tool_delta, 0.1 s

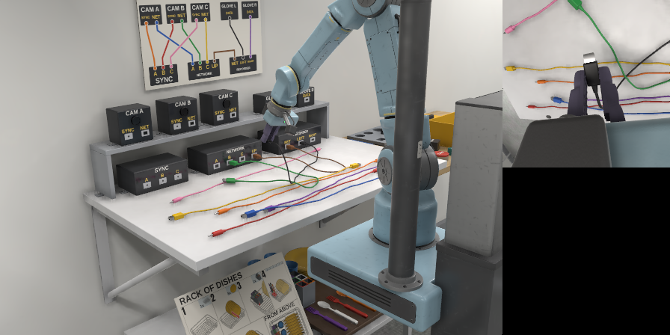R 29 380 1476, -40 90 20, 74 18 65, 15. Base. Camera 1401, -1 30 95, 100 4 0

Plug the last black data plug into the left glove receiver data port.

R470504496497500500485 B500500500
